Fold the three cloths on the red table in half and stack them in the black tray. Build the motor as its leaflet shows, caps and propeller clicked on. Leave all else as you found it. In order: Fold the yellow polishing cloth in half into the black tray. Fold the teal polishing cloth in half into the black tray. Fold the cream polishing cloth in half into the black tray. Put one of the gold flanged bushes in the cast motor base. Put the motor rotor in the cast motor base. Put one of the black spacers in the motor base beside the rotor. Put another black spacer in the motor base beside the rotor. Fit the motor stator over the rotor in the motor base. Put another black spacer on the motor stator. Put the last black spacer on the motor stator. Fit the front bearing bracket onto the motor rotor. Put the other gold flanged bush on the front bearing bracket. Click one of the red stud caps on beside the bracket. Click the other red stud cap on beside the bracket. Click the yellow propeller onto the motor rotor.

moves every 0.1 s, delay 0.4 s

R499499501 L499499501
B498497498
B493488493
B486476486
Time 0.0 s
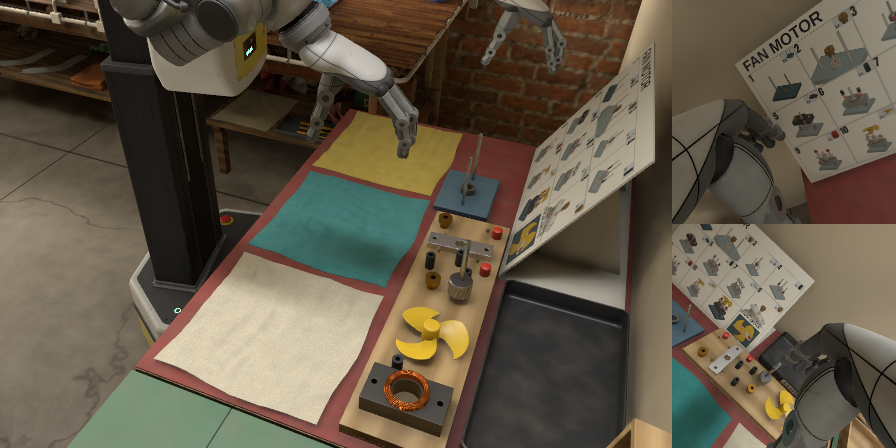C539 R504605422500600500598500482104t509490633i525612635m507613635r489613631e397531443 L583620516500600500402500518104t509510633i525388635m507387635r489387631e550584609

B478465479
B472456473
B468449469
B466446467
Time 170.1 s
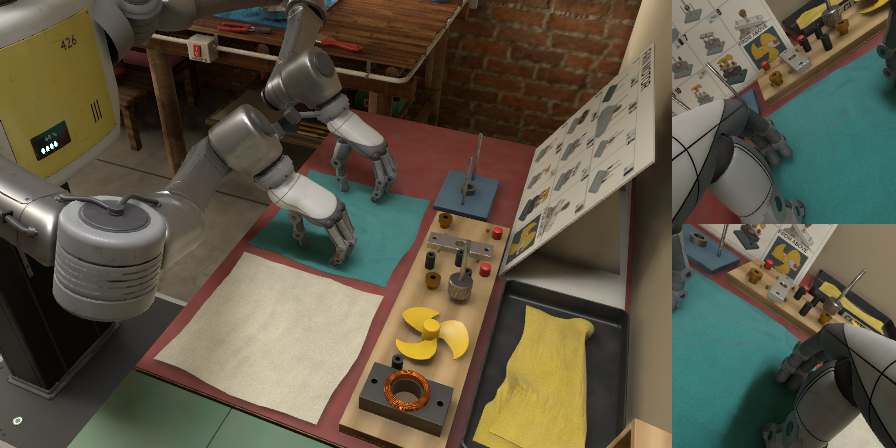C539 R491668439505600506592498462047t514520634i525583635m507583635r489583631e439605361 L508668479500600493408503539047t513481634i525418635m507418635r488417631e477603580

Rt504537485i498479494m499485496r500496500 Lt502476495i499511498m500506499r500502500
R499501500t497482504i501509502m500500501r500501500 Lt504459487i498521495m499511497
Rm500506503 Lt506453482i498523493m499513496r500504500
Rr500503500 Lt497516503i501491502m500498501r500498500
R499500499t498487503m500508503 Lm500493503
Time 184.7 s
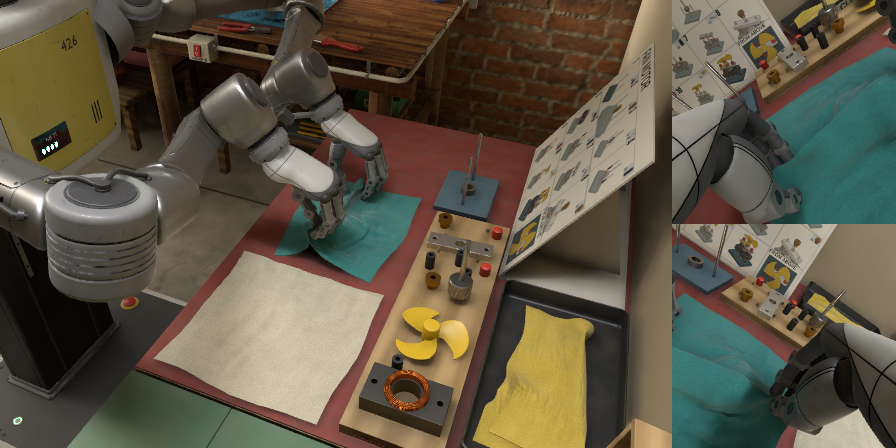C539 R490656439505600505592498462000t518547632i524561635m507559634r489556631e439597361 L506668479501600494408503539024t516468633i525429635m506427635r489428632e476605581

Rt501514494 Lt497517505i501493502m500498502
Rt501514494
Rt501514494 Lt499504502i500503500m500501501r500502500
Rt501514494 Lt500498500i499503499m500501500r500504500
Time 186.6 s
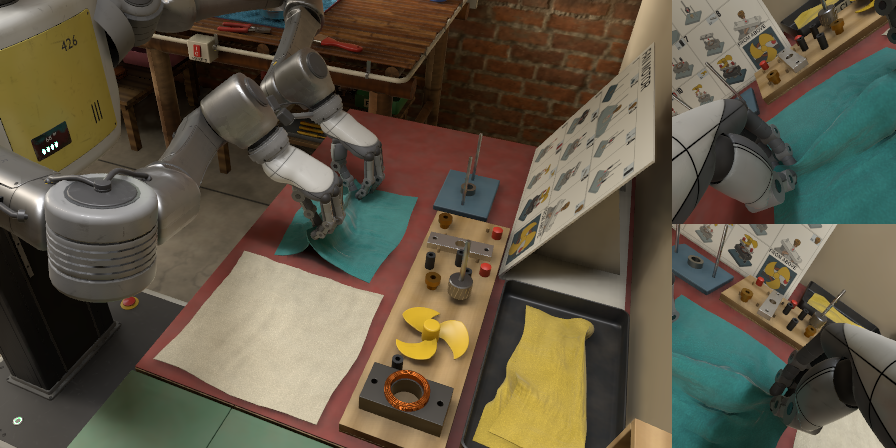C539 R490656439505600505592498462000t518547632i524561635m507559634r489556631e439597361 L506668479501600493408504539000t519451630i526437634m506437634r489439632e476605581

Rt501514494 Lt502477488m500507497
Rt501514494 Lt502477488m500508497r500501500
Rt501514494 Lt502476488i497519492
Rt501514494 Lt502476488
Rt502520491i498486495m499494498 Lt502476488
Rt503526486i497482492m499492496 L498498500t502476487i495520492m500509496r500501500
R499498500t503527486 L498496500t502476487
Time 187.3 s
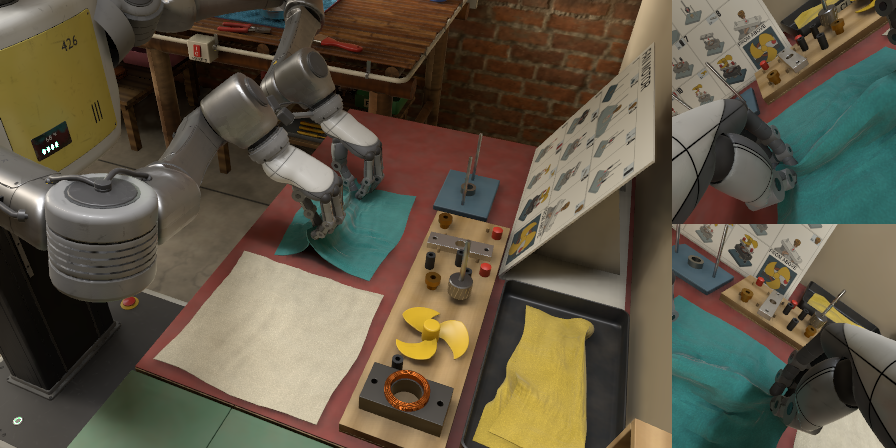C539 R490656439505600505592498462000t518547632i524561635m507559634r489556631e439597361 L506668479501600494408503539000t519450631i525437635m506439634r489442632e476605581

R499497500t503528486i497482492r500499500 L499492500t502476487
R499496500t503527486 L499488499t502475487
R498496499t503527486m500493497 L499485499t502475487r500501500
R498494499t503527486i497481492 L499484499t503475487i497521491
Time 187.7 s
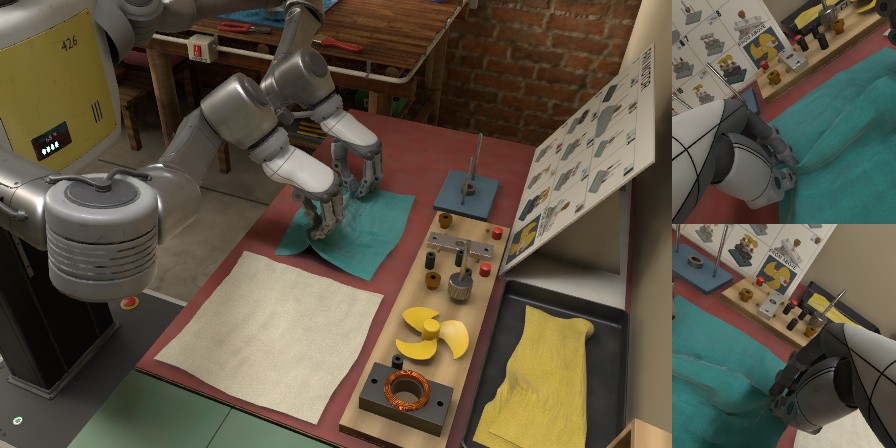C539 R490656439505600505592498462000t518547632i524560635m506557634r489556631e439597361 L506667479501600494408503539000t519450631i526437635m506439634r489442632e476605581

R499493500t503528486 L500482499t503475486
R499491500t503528485m500492496r500499500 L500479498t503475486
R499488500t503528485i498480491 L500476498t503475487m500510496e502481499
R499485499t503528485 L500474499t503475487e500480498
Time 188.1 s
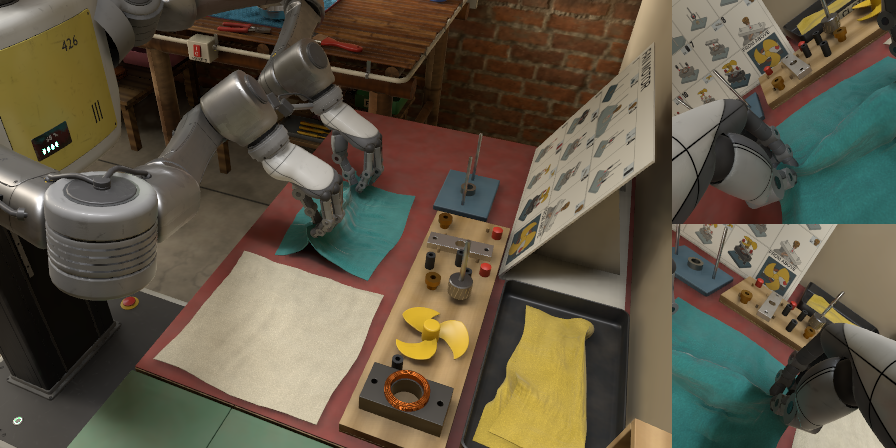C539 R490655439505600505592498462000t518548632i524561635m506557634r489555631e439596361 L506663479501600494408503539000t519450631i525437636m506439634r489443632e476602581

R499482499t503528485e499486498 L500472499t503475487
R500479498t503528485 L500472498t503474486r500501500
R501475498t503527485 L501470497t503474486
R501477498t503527485 L501473497t503474486
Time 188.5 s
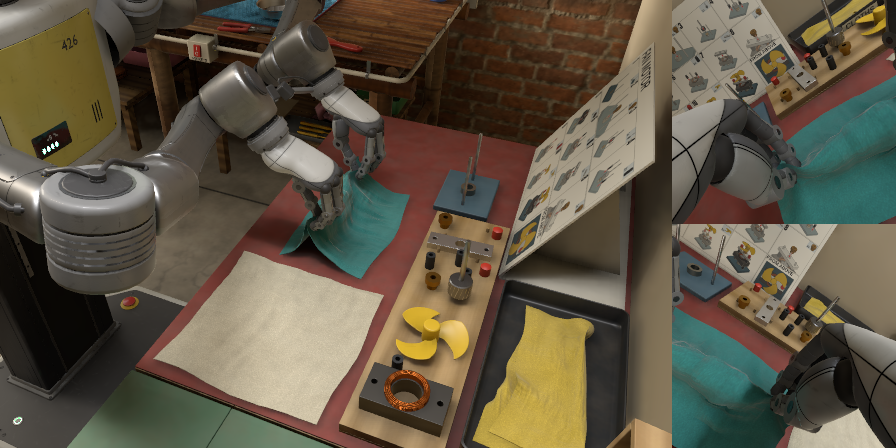C539 R490650439505600505592498462000t518548632i524561635m506557634r489555631e439594361 L506654479501600494408503539000t519450631i528439635m507439635r489444632e476597581

R502476498t503527485 L502473497t503474486
R501477496t503527485 L502474496500501500500t503474486
R501476493t503527485 L502473493500502500500t503474486
R501476490500499500500t503527485 L502474490t503474486
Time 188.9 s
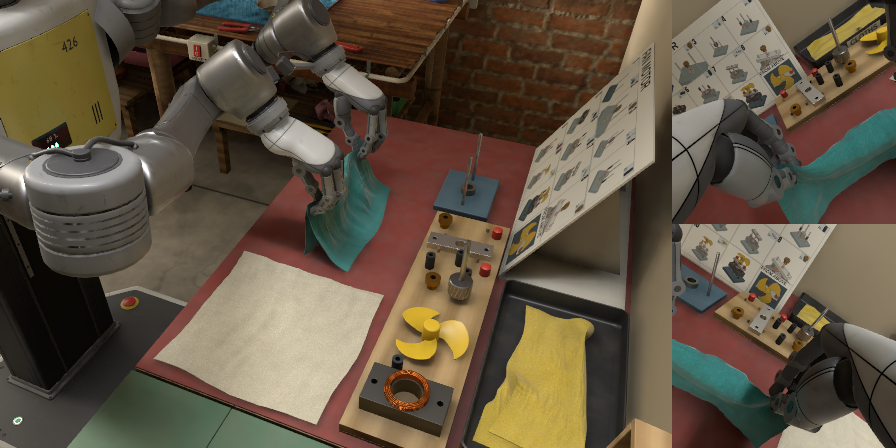C539 R490642439505600505592498462000t518549632i525560635m506557634r489554631e438588360 L507643478501600494408503539000t519449632i528439635m507439635r489445632e476589581

R502475488t503527485e492483493 L502474487500502500500t503474486
R502475486499499500500t503527485 L502475486t503474486
R502475485499499499500t503527485 L502475484500502499500t503474486
R502476483499499499500t503527485 L502476483500502499500t503474486
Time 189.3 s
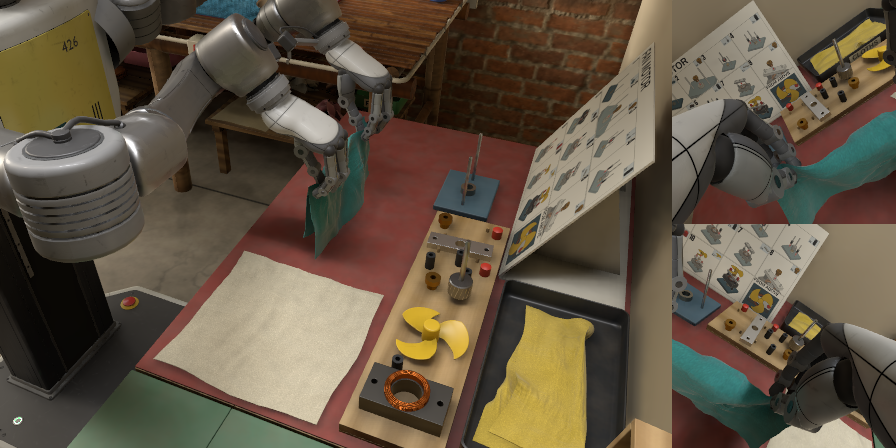C539 R492633437505600505592498462000t518549632i525560635m506557634r489554631e437583359 L508632476501600494408503540000t519449632i528439635m507439635r489445632e476583580

R502477481t503527485 L502477482500502500500t503474486
R503478481500499500500t503527485 L502478481500502500500t503474486
R503479481t503527485 L502479481t503474486
R503481481t503527485 L503481481500501499500t503474486
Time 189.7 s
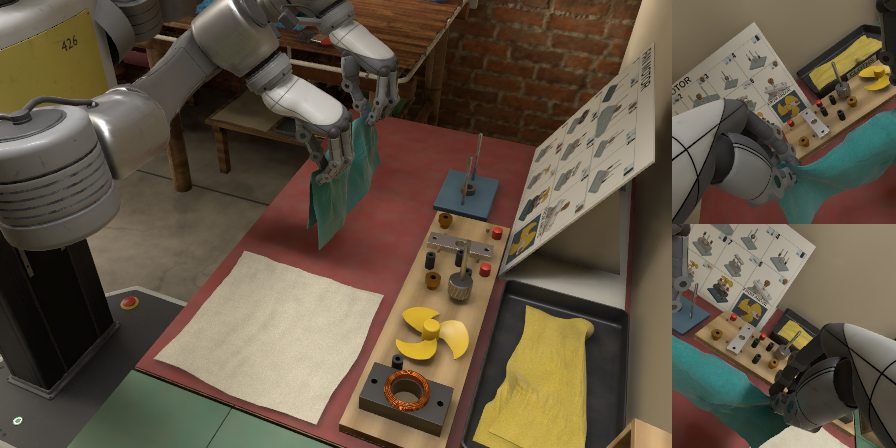C539 R493624432505600505593497463000t518549632i525560635m506557634r489554631e433576355 L509624471501600494409503542000t519449632i528439635m507439635r489445632e479579575

R503482481499500500500t503527485 L503483481t503474486
R503483480t503527485 L503483481t503474486
R504484479t503527485 L503484479t503474486
R504486478t503527485 L504485478t503474486
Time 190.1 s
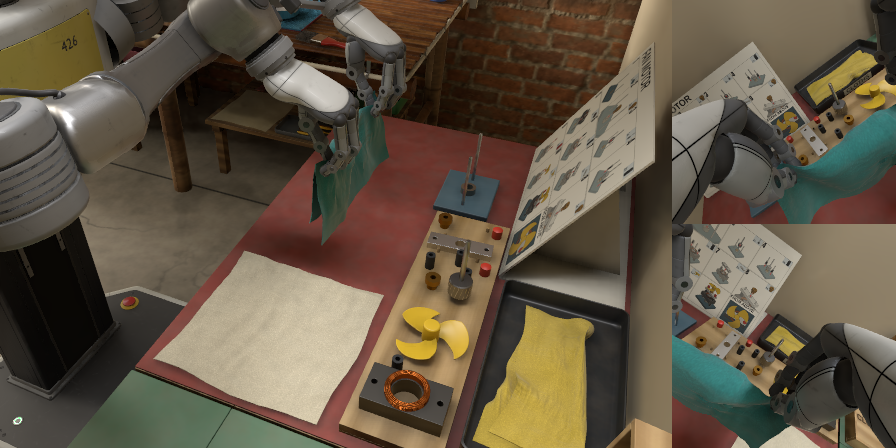C539 R495615424505600504593497464000t518549632i525560635m506557634r489554631e428572351 L511615464501600494410503544000t519449632i528439635m507439635r489445632e483576568

R504486478500500499500t503527485 L504486478t503474486
R504487478t503527485e488495491 L504487479t503474486e507493477
R503489480t503527485 L504488480t503474486
R503490481t503527485 L503490481t503474486
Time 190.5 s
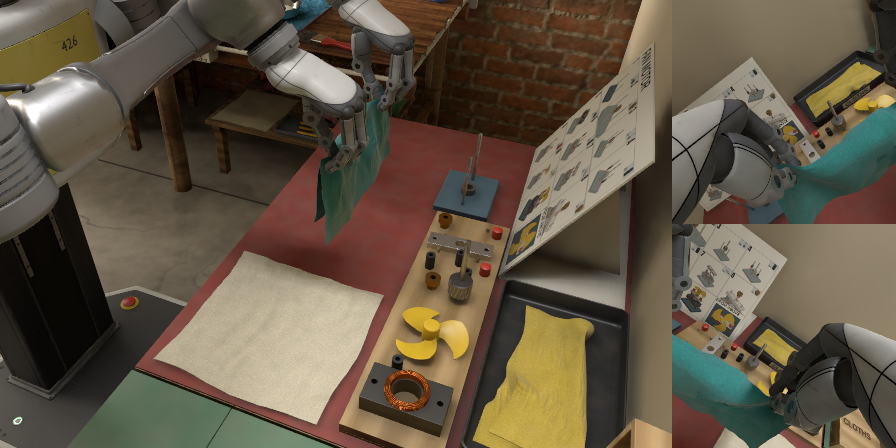C539 R497608415505600504593497464000t518549632i525560635m506557634r489554631e423569347 L513607455501600494411504545000t519449632i528439635m507439635r489445632e487574559

R503491483t503527485 L503492483t503474486
R503493485t503527485 L503493484t503474486
R502495488t503527485 L502494487t503474486
R501496490t503527485 L501496490t503474486
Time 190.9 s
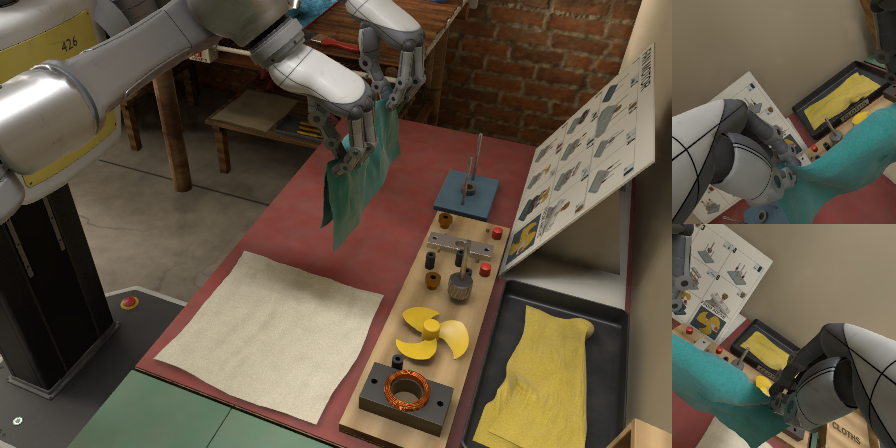C539 R499603406505600504593496465000t518549632i525560635m506557634r489554631e418567343 L515603446501600494411503545000t519449632i528439635m507439635r489445632e490571550

R500497493t503527485 L500497493t503474486
R500497495t503527485 L500497496t503474486
Rt503527485 Lt503474486
R499499500t503527485 L499499500t503474486
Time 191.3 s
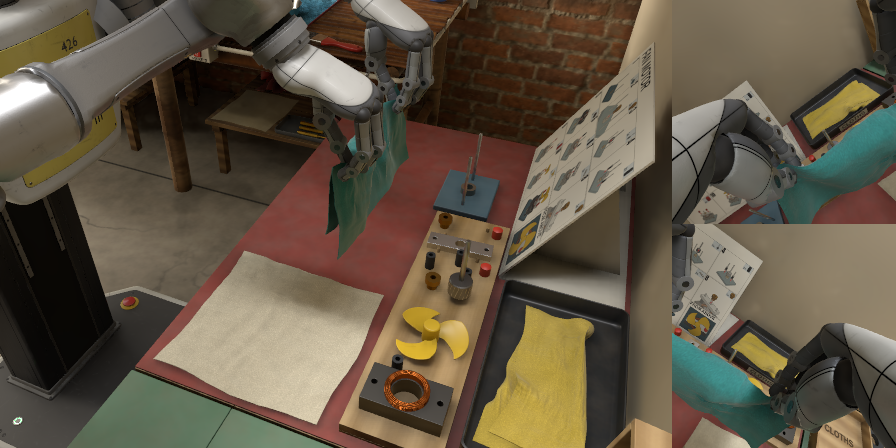C539 R500600400505600504593496465000t518549632i525560635m506557634r489554631e415566341 L517600440501600494411503545000t519449632i528439635m507439635r489445632e492570543

Rt503527485 Lt503474486
Rt503527485 Lt503474486
Rt503527485 Lt503474486
Rt503527485 Lt503474486
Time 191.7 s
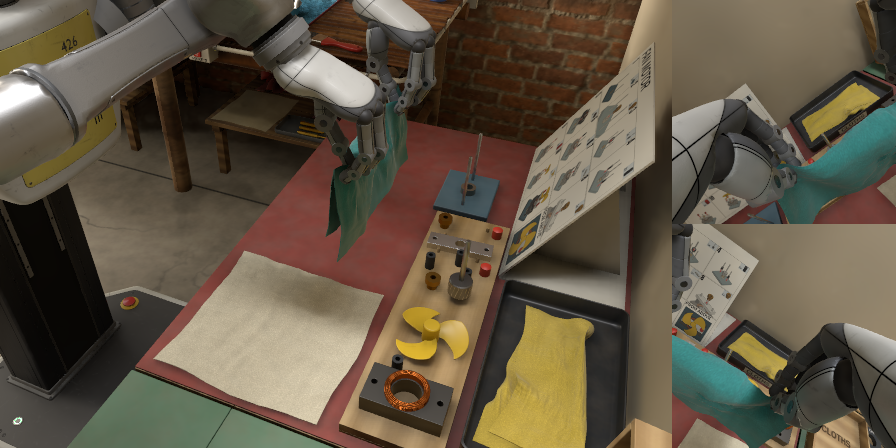C539 R501600398505600504593496464000t518549632i525560635m506557634r489554631e414567340 L517600438501600494411504545000t519449632i528439635m507439635r489445632e493570541

R498499501t503527485 L499499501t503474486
Rt503527485 Lt503474486
Rt503527485 Lt503474486
Rt503527485 Lt503474486
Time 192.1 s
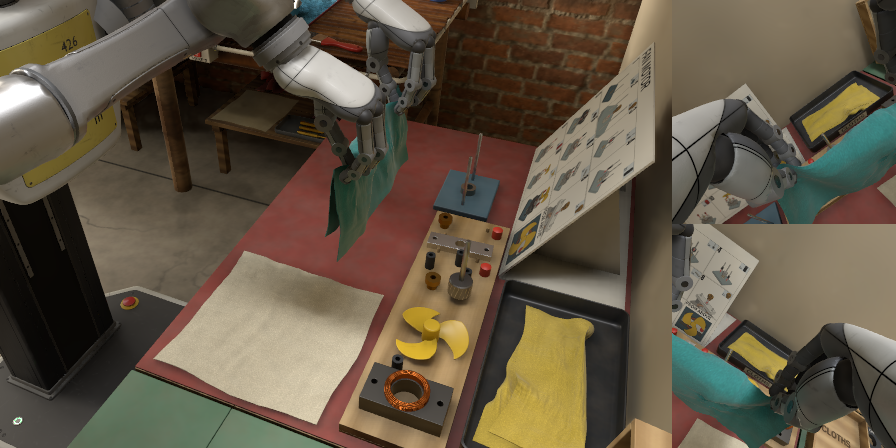C539 R501600399506600504593496464000t518549632i525560635m506557634r489554631e414567340 L517600438501600494411504545000t519449632i528439635m507439635r489445632e493570541

Rt503527485 Lt503474486
Rt503527485 Lt503474486
Rt503527485 Lt503474486
Rt503527485 Lt503474486
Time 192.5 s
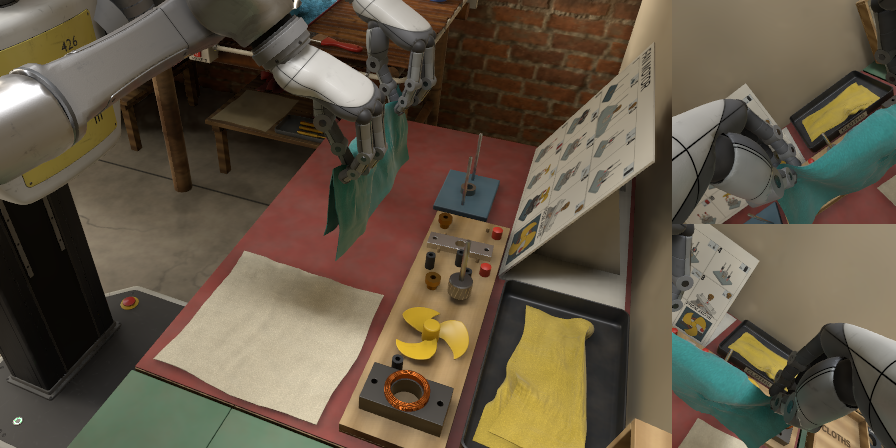C539 R501600399506600504593496464000t518549632i525560635m506557634r489554631e414567340 L517600438501600494411504545000t519449632i528439635m507439635r489445632e493570541

Rt503527485 Lt503474486
Rt503527485 Lt503474486 B501499500
Rt503527485 Lt503474486 B507494500
Rt503527485 L499500500t503474486 B519484500
Rt503527485 Lt503474486 B531474501
Rt503527485 Lt503474486 B537469501
Rt503527485 Lt503474486 B535471500
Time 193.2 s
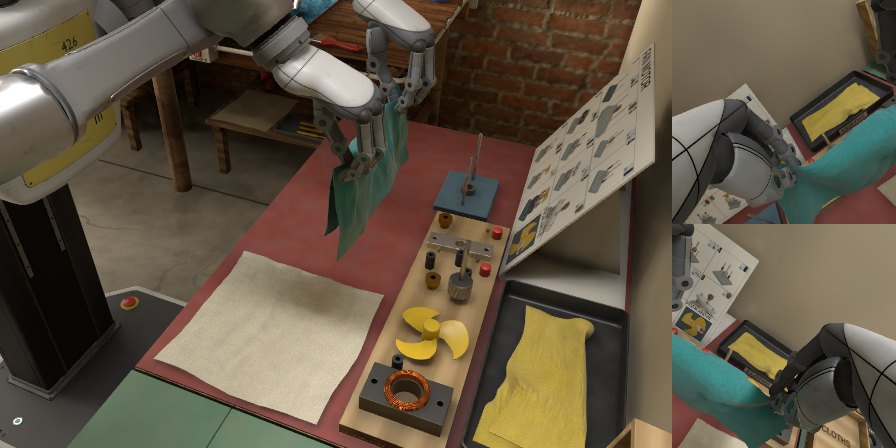C539 R501600399506600504593496464000t518549632i525560635m506557634r489554631e414567340 L517600438501600494411504545000t519449632i528439635m507439635r489445632e493570541

Rt503527485 Lt503474486 B526478500
Rt503527485 Lt503474486 B513489500
Rt503527485 Lt503474486
Rt503527485 Lt503474486
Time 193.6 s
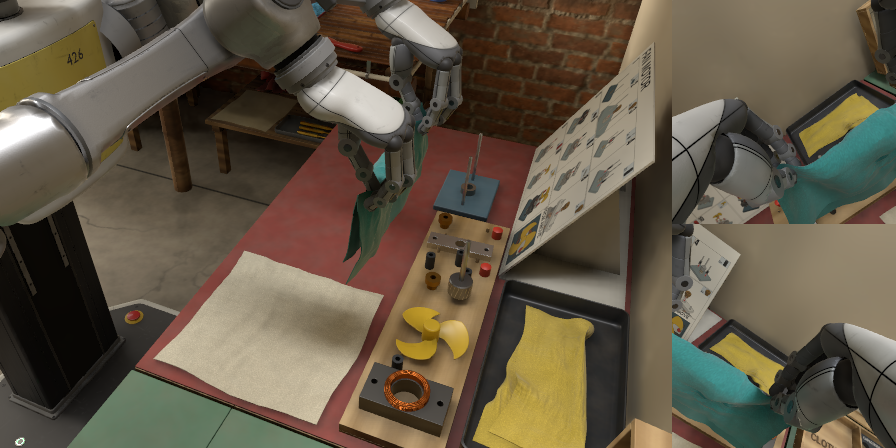C539 R509601383505600504593497465000t518549632i525560635m506557634r489554631e421567327 L526601423501600494411503545000t519449632i528439635m507439635r489445632e499570528

Rt503527485 L500499502t503474486
Rt503527485 Lt503474486
Rt503527485 Lt503474486
Rt503527485 Lt503474486
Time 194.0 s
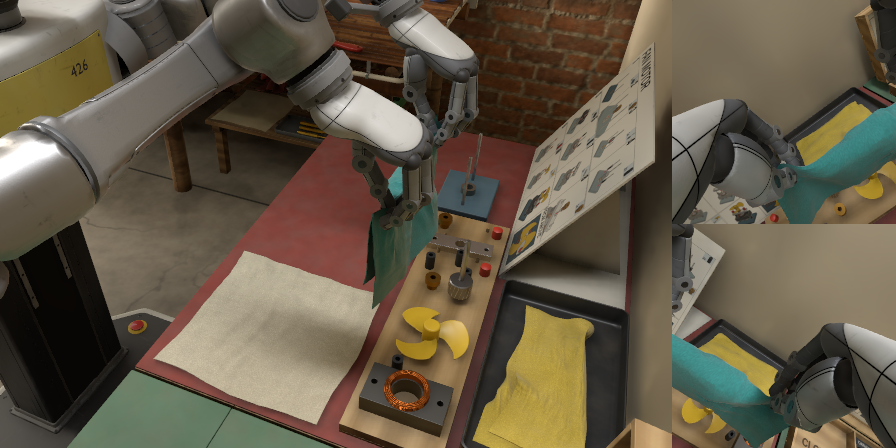C539 R511600379506600504593496465000t518549632i525560635m506557634r489554631e425566319 L528600418501600494411504545000t519449632i528439635m507439635r489445632e503570521

Rt503527485 Lt503474486
Rt503527485 Lt503474486
Rt503527485 Lt503474486
Rt503527485 Lt503474486
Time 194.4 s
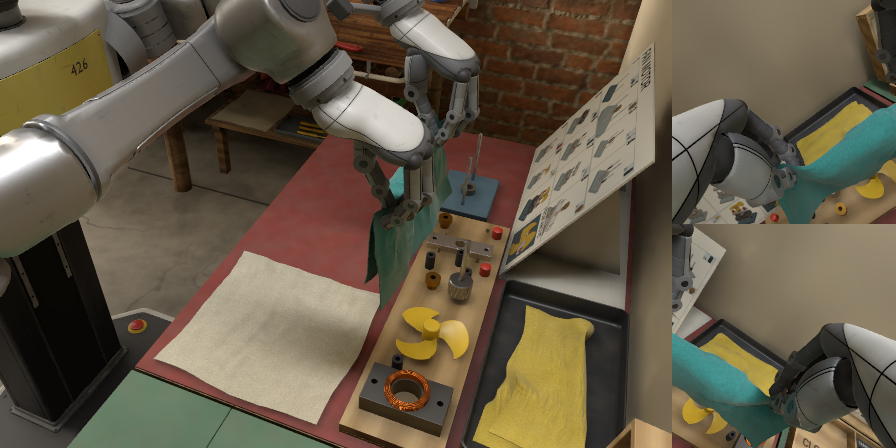C539 R512600378505600504593496465000t518549632i525560635m506557634r489554631e425567319 L528600418501600494411504545000t519449632i528439635m507439635r489445632e503570521

Rt503527485 Lt503474486
Rt503527485 Lt503474486
Rt503527485 Lt503474486
R501499499t503527485 L501499499t503474486
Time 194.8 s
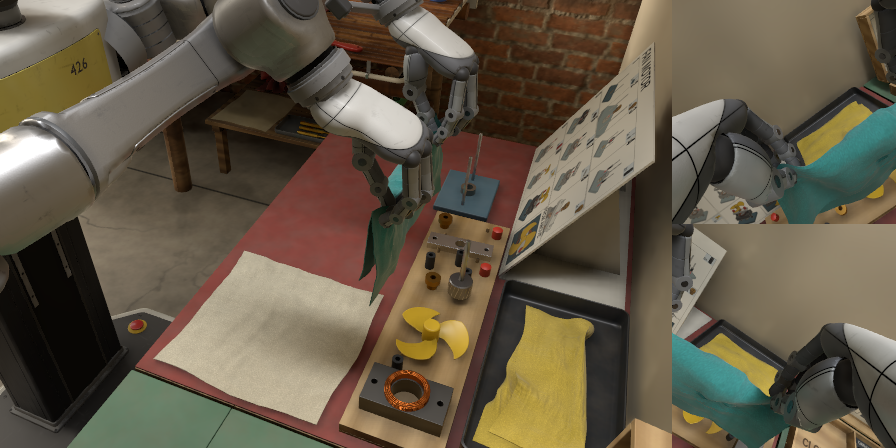C539 R511600378506600504593496465000t518549632i525560635m506557634r489554631e425566319 L528600418501600494411504545000t519449632i528439635m507439635r489445632e503570521

R504499497t503527485 L504499497t503474486
R508499495t503527485 L507499494500501500500t503474486
R511499492t503527485 L510499492500502500500t503474486
R514499490t503527485 L514499491500502500500t503474486
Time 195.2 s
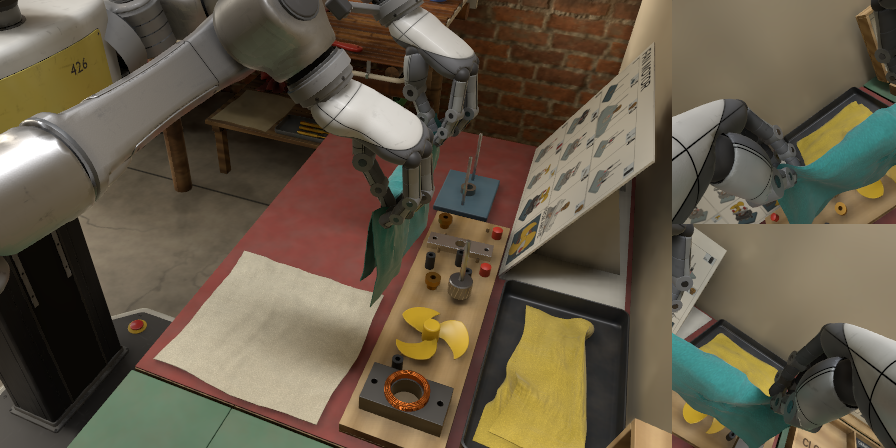C539 R511600378506600504593496465000t518549632i525560635m506557634r489554631e425567319 L528600418501600494411504545000t519449632i528439635m507439635r489445632e503570521

R516499489t503527485 L517499489500502500500t503474486
R519499488t503527485 L519499487500502500500t503474486
R521500487t503527485 L521499486500503499500t503474486
R522500486t503527485 L521499486499503499500t503474486
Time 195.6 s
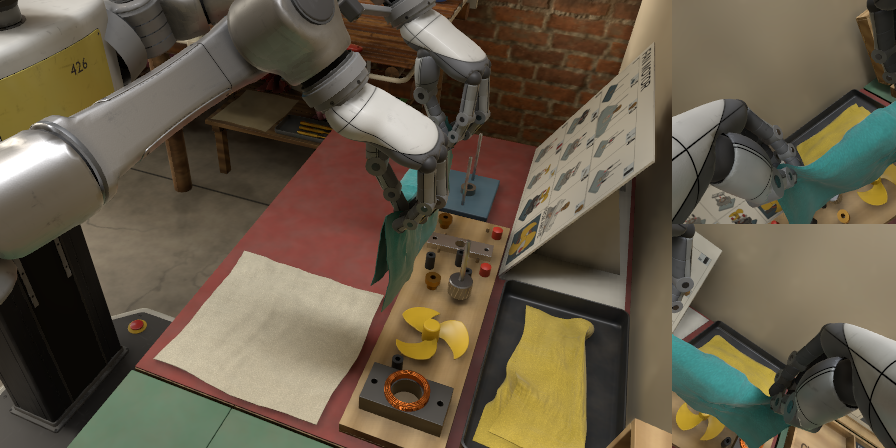C539 R515600376505600504593496465000t518549632i525560635m506557634r489554631e426567320 L532600415501600494411503546000t519449632i528439635m507439635r489445632e504570518

R522500485t503527485 L522500486499503499500t503474486
R523502486t503527485 L522502486t503474486
R523505486t503527485e511505508 L523505487t503474486
R522509486t503527485 L522510487t503474486
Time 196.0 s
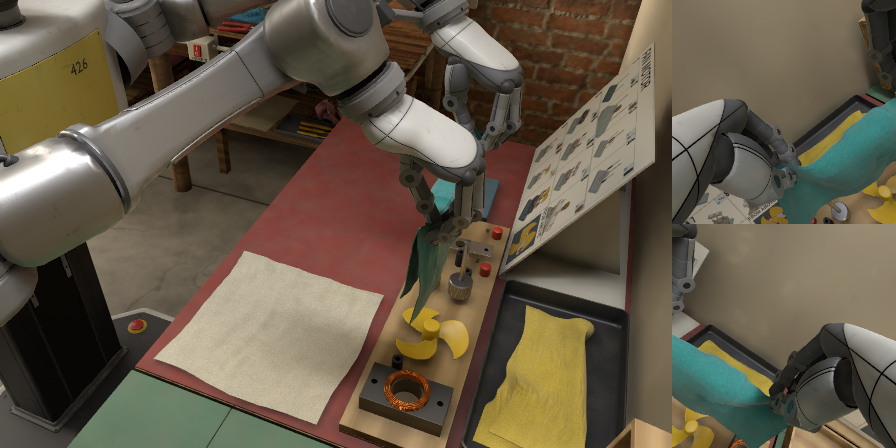C539 R524600371505600504594497465000t518549632i525560635m506557634r489554631e429569321 L541600410500600494413503550000t519449632i529439635m507439635r489445632e505572513

R520512487t503527485 L521513488t503474486
R515516490t503527485 L516516491t503474486e502509487
R511519494t503527485 L511518494t503474486
R507521497t503527485 L507521497t503474486
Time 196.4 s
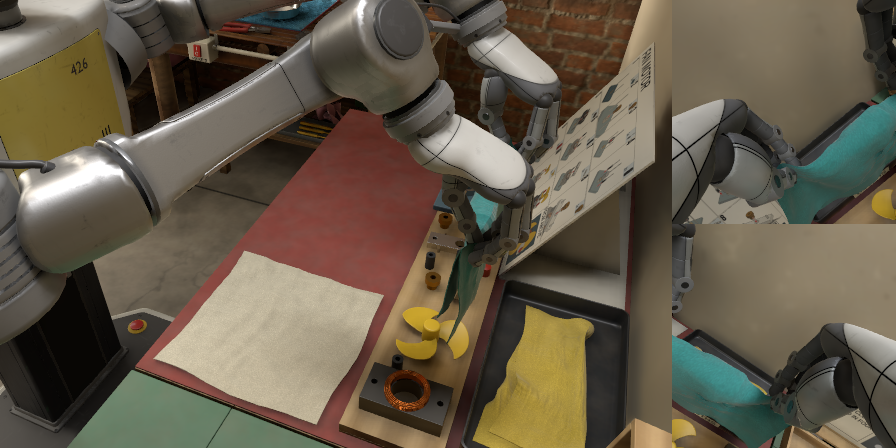C539 R534602365505600504594497465000t518549632i525560635m506557634r489554631e432571324 L551602404500600494414503551000t519449632i529439635m507439635r489445632e506574506

R505525497t503527485 L505526498t503474486
R503528498500500500500t503527485 L503528498500500500500t503474486
R502529499t503527485 L502529499t503474486
R500528500t503527485e503514500 L501528500t503474486
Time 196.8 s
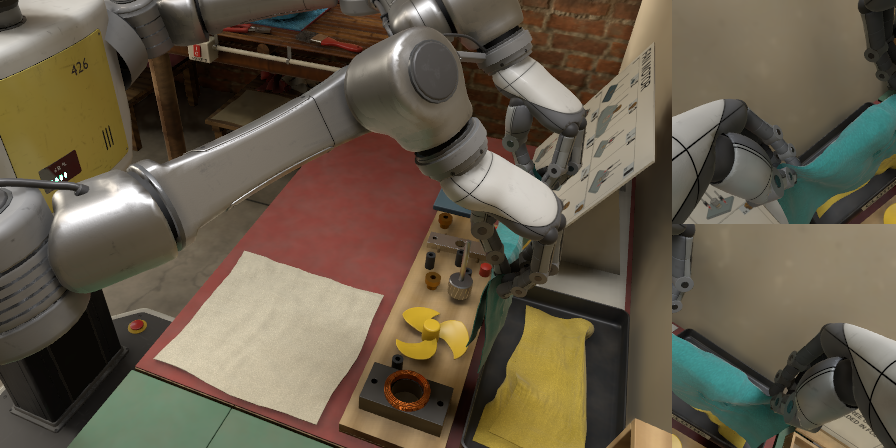C539 R541609361505600504594497465000t518549632i525560635m506557634r489554631e435575326 L557609400500600494414504551000t519449632i529439635m507439635r489445632e507577501

R499527500t503527485 L499527501t503474486
R499523500t503527485 L498524501t503474486
R499521501t503527485 L498520500t503474486
R499517501t503527485 L499518500t503474486e500508499
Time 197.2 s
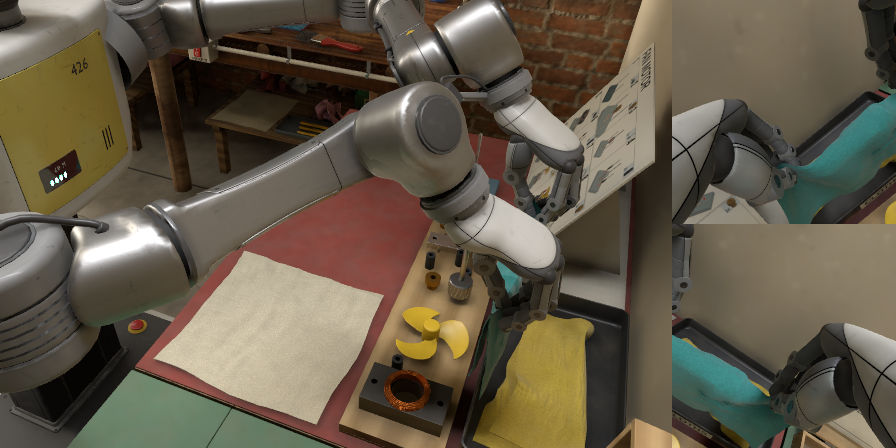C539 R542619360505600504594497465000t518549632i525560635m506557634r489554631e436581325 L559619400500600494414503551000t519449632i529439635m507439635r489445632e508584500

R498514500t503527485e501509500 L499514500t503474486e500506499
R498510500t503527485 L499508501t503474486
R499504500t503527485 L499504501t503474486
R499503501t503527485 L498504501t503474486
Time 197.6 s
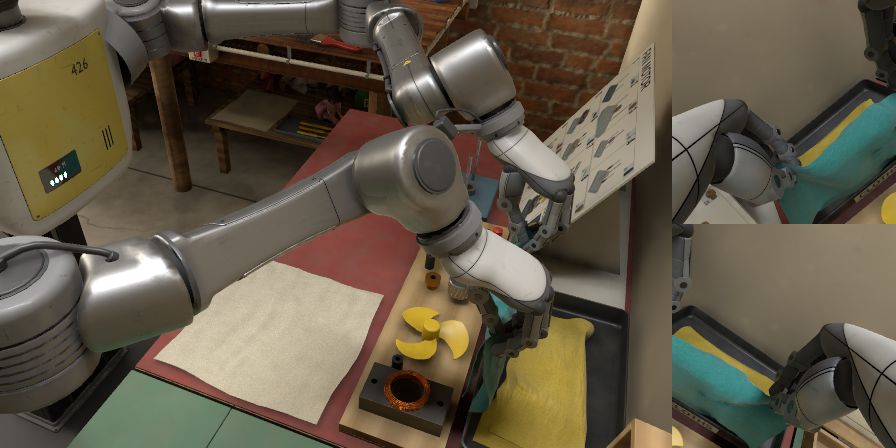C539 R542631360505600504594497465000t518549632i525560635m506557634r489554631e436587324 L559631399500600494414503551000t519449632i529439635m507439635r489445632e509590501

Rt503527485 L499501500t503474486
Rt503527485 Lt503474486
Rt503527485 Lt503474486
Rt503527485 Lt503474486
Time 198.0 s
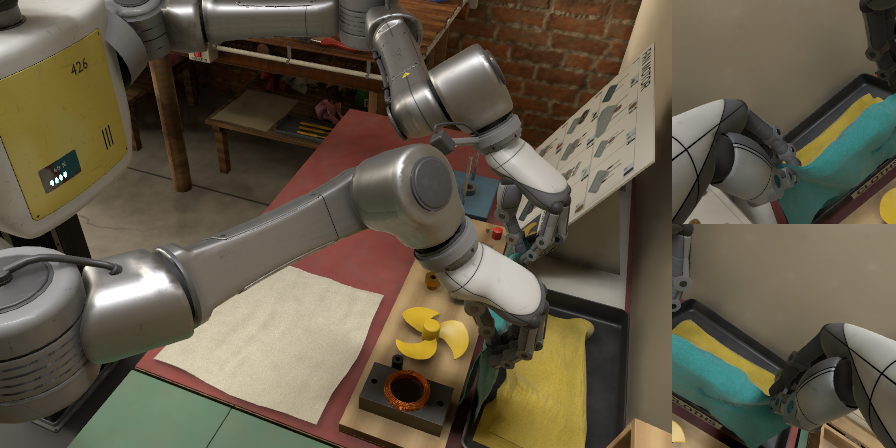C539 R542635360505600504593497465000t518549632i525560635m506557634r489554631e436589324 L559635400500600494414503551000t519449632i529439635m507439635r489445632e509592502

Rt503527485 Lt503474486
Rt503527485 Lt503474486
Rt503527485 Lt503474486
R500500500t503527485 L500500500t503474486
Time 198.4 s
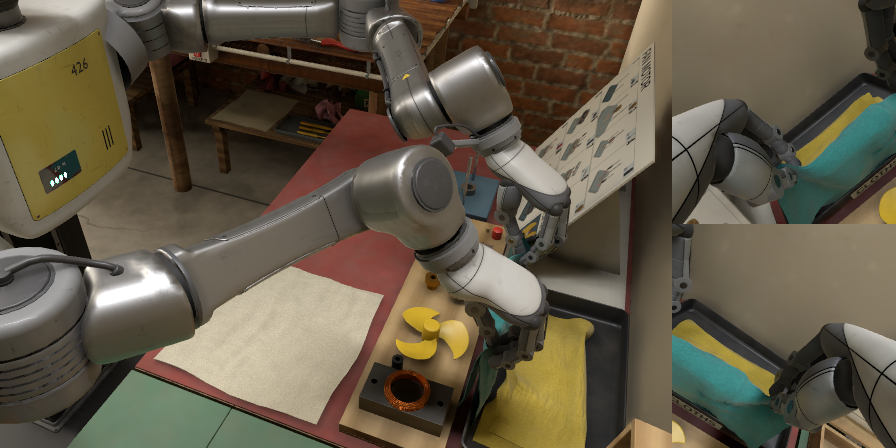C539 R542635360505600504594497465000t518549632i525560635m506557634r489554631e436589324 L559635400500600494414503551000t519449632i529439635m507439635r489445632e509592502

R503503498t503527485 L504504499t503474486
R507507496t503527485 L508508498t503474486
R510511494t503527485 L511512496t503474486
R512513494t503527485 L513513495t503474486
R513513494t503527485 L513513495t503474486
R513513495t503527485 L512512495t503474486
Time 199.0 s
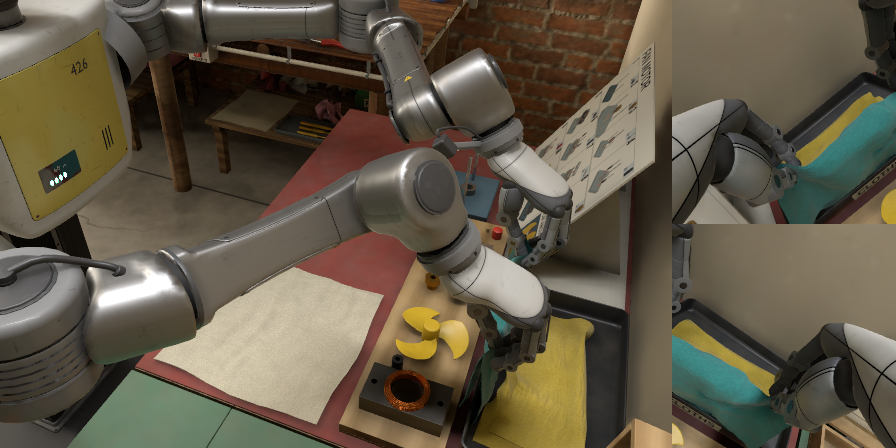C539 R543636359505600504594497465000t518549632i525560635m506557634r489554631e437590324 L560636399500600494414503551000t519449632i529439635m507439635r489445632e509592501

R510512496t503527485 L510512496t503474486
R507511497t503527485 L508512497t503474486
R504509498t503527485 L505509498t503474486
R502506499t503527485 L501506499t503474486
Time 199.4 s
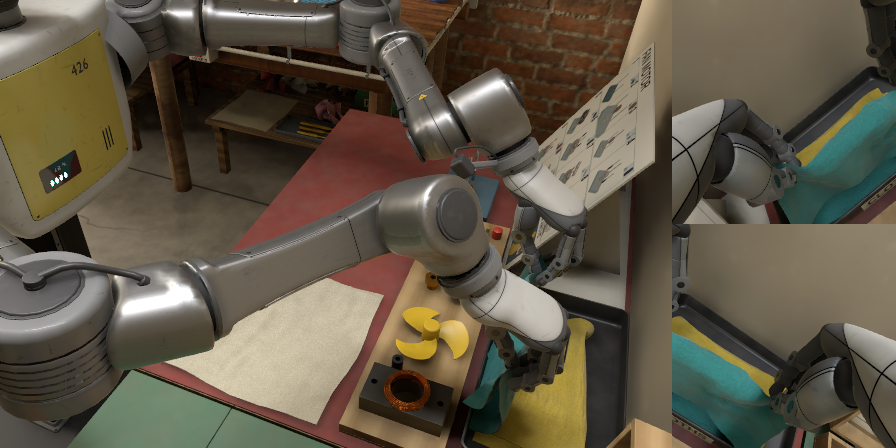C539 R549642357505600504594497465000t518549632i525560635m506557634r489554631e439593327 L566642397500600494414503551000t519449632i529439635m507439635r489445632e509596497

Rt503527485 Lt503474486
Rt503527485 Lt503474486
Rt503527485 Lt503474486
Rt503527485 Lt503474486
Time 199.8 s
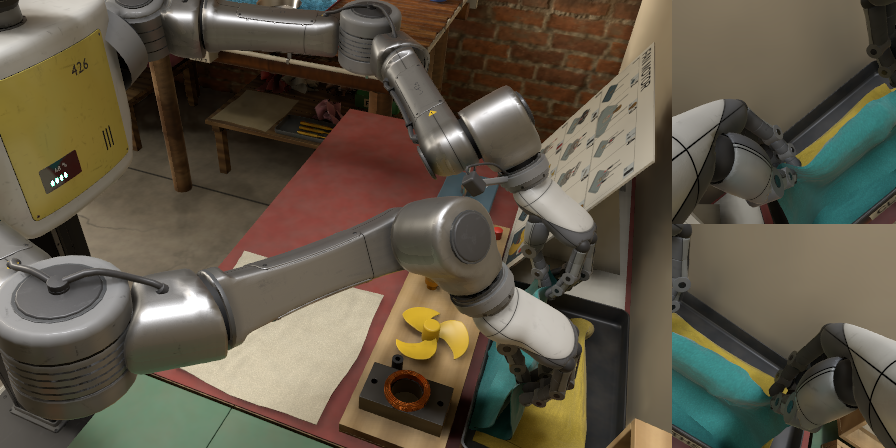C539 R552646355505600504594497465000t518549632i525560635m506557634r489554631e441596329 L569647396500600494414503551000t519449632i529439635m507439635r489445632e509599494

R498498500t503527485 L499498500t503474486
R498495500t503527485 L497495500t503474486
R497492500t503527485 L494493500t503474486
R495491500t503527485 L492492502t503474486
R494492501t503527485 L491494504t503474486
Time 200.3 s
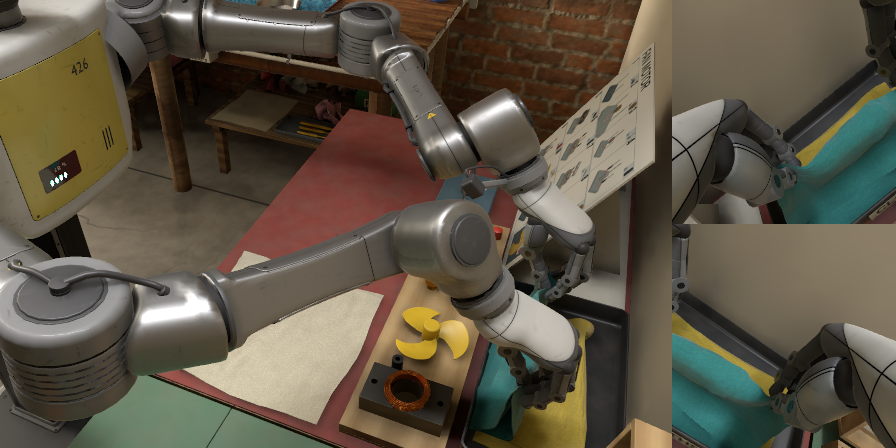C539 R552647355505600504594497465000t518549632i525560635m506557634r489554631e442597329 L569647396500600494414503551000t519449632i529439635m507439635r489445632e509599494

R494493502t503527485 L491497504t503474486
R495497503t503527485 L492501504t503474486
R496502502t503527485 L495504503t503474486
R498507501t503527485 L498507501t503474486
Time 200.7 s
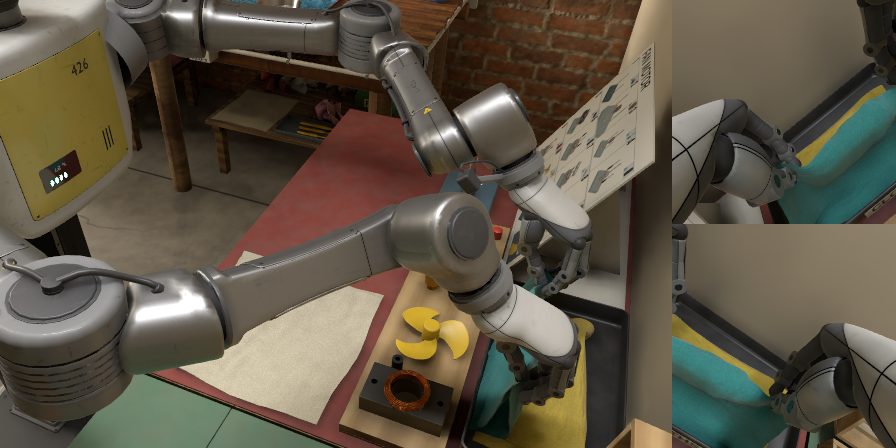C539 R551644355505600504593497465000t518549632i525560635m506557634r489554631e441596329 L567645396500600494414504551000t519449632i529439635m507439635r489445632e509598494

R500510500t503527485 L500510499t503474486
R503511499t503527485e506505506 L501511498t503474486
R505511498t503527485 L504511498t503474486
R505508498t503527485 L505508499t503474486
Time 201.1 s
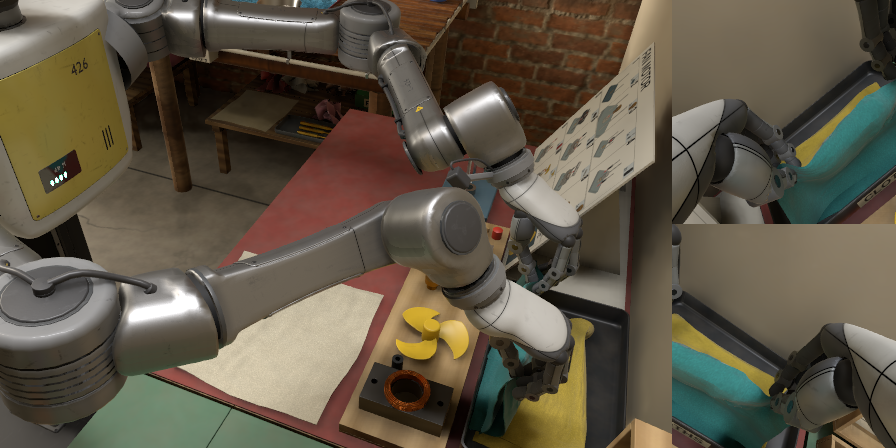C539 R550644356505600504593496465000t518549632i525560635m506557634r489554631e440595328 L565646397501600494414504551000t519449632i529439635m507439635r489445632e509599497

R502506499t503527485 Lt503474486
Rt503527485 Lt503474486
Rt503527485 Lt503474486
Rt503527485 Lt503474486
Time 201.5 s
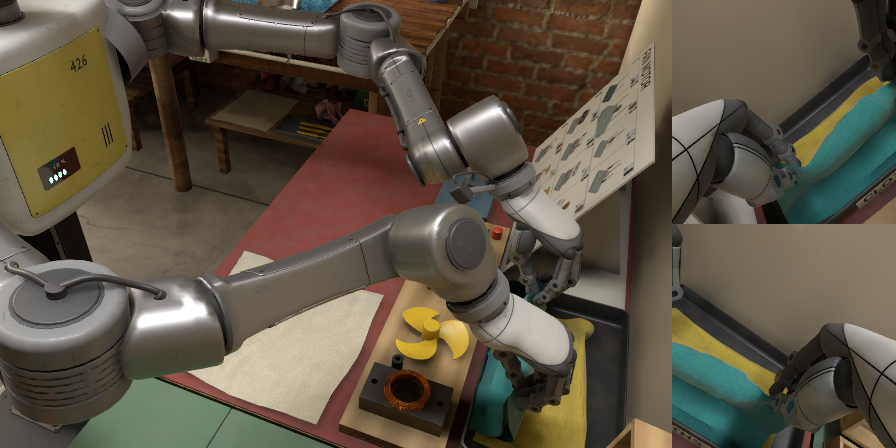C539 R551649355505600504594497465000t518549632i525560635m506557634r489554631e441597329 L566651396500600494414503551000t519449632i529439635m507439635r489445632e509601496

Rt503527485 Lt503474486
R500499500t503527485 L499500500t503474486
R501500499t503527485 L500500500t503474486
R502501499t503527485 L502501499t503474486
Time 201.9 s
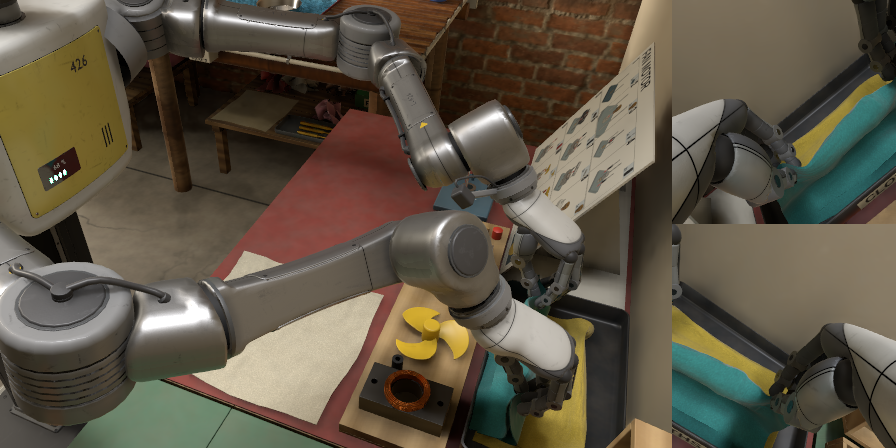C539 R552650355505600504594497465000t518549632i525560635m506557634r489554631e441598329 L567651396500600494414503551000t519449632i529439635m507439635r489445632e509602495

R504503498t503527485 L504502499t503474486
R506504497t503527485 L505503498t503474486
R507505497t503527485 L507504498t503474486
R507505497t503527485 L508504497t503474486
R507506497t503527485 L507505497t503474486
